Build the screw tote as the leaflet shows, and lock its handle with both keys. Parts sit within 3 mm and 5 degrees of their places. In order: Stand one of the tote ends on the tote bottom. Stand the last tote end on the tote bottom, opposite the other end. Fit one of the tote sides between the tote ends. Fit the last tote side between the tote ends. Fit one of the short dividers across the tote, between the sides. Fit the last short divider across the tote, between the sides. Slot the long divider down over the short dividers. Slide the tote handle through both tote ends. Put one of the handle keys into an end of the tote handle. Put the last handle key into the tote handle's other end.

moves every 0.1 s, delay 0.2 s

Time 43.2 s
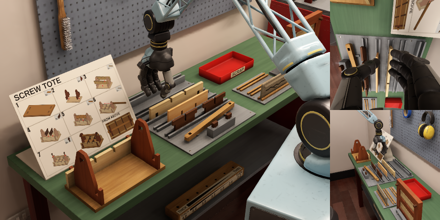C533 R497731645498600501429498570025t500475676i530523678m500523678r470523678e543589568

R527508542
R522512533
R515516523
R507515511500500500500
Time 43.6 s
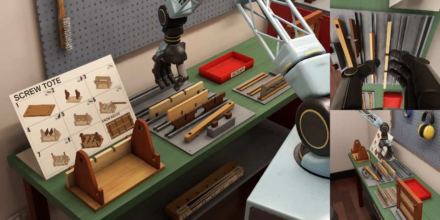C533 R509735664499600500429499570025t500475676i530523678m500523678r470523678e549599579

R502511503
R500507499
R499503500
hold
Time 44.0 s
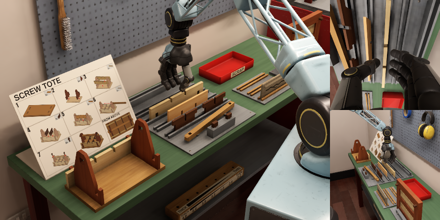C533 R512741668499600500429500570025t500475676i530523678m500523678r470523678e550604582

hold
hold
R499506499
R499513499
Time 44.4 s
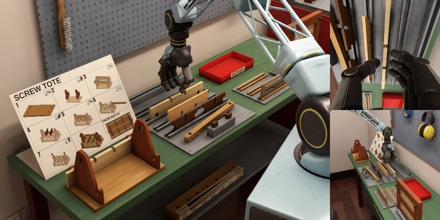C533 R512741668499600500429499571025t500475676i530523678m500523678r470523678e550604582

R499518500
R500519500t500501500i500498500m500498500r500498500
R500516500t500504500i500495500m500495500r500495500
R500512500
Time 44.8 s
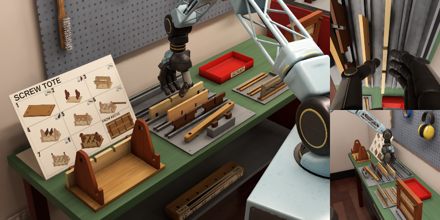C533 R512748668499600500429500571025t500475676i530522678m500523678r470523678e549609584

R500507499t500504500i500495500m500495500r500495500
Rt500504500i500495500m500495500r500495500
R500499500t500504500i500495500m500495500r500495500
Rt500504500i500495500m500495500r500495500
